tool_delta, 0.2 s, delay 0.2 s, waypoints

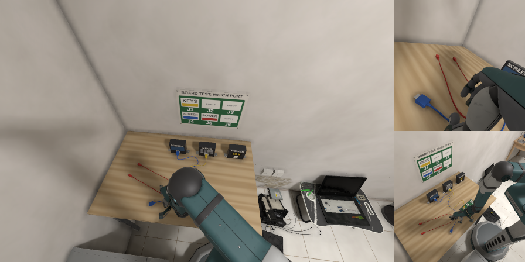R -193 938 283, -38 93 -2, -37 -12 92, 22, tips 16 21 106, 17 73 107, 7 43 74. Base. Head 38 51. Camera 993, 0 77 64, 100 0 0

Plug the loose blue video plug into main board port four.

R512504519504512517501t500499500i500500500m500500500 B500500500 E498500
